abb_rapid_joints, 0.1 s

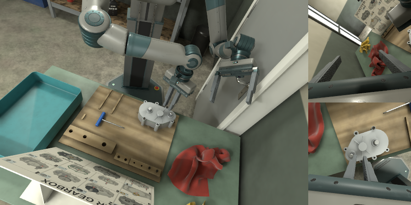R joints 70 1 -91 85 -117 92 133, 570 101 102, 13 -9 -99, -73 -68 -4, 21. L joints 8 27 4 128 38 -64 132, 643 289 268, 88 -32 -36, -48 -55 -68, 128. Torso joints 813. Base. Camera 1041 -102 757, -58 17 -79, 4 98 18
T_ROB_R: MoveAbsJ [70.5,0.5,-90.8,85.3,-117.5,91.8,132.6], vmax, fine, tool0;
T_ROB_R: g_MoveTo 20.5;
T_ROB_L: MoveAbsJ [7.9,26.8,3.7,128.2,37.8,-63.5,131.7], vmax, fine, tool0;
T_ROB_L: g_MoveTo 128.0;
Set_torso [813.4];
Set_base [0.0,0.0,0.0];

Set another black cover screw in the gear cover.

T_ROB_R: MoveAbsJ [73.9,4.1,-94.2,84.6,-121.7,83.4,111.6], vmax, fine, tool0;
T_ROB_L: MoveAbsJ [7.9,26.8,3.7,128.2,37.8,-63.6,131.8], vmax, fine, tool0;
Set_base [0.2,0.0,0.0];
